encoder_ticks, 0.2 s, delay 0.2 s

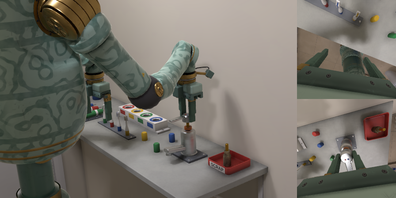R joints 36 1 -24 71 60 -128 78, 499 -133 141, 1 1 -100, -17 -99 -1, 36. L joints 38 37 -65 107 85 -111 96, 358 171 128, 0 0 -100, 0 -100 0, 110. Torso joints 533. Base. Camera -538 -1107 669, 63 71 -31, 73 -68 -7
2460,2063,1779,2851,2736,594,2931,36,2482,2472,1310,3269,3013,783,3145,110,533,0,0,2048

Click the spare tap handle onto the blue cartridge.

2460,2063,1772,2840,2727,614,2921,27,2482,2472,1310,3269,3013,784,3145,110,533,0,0,2048
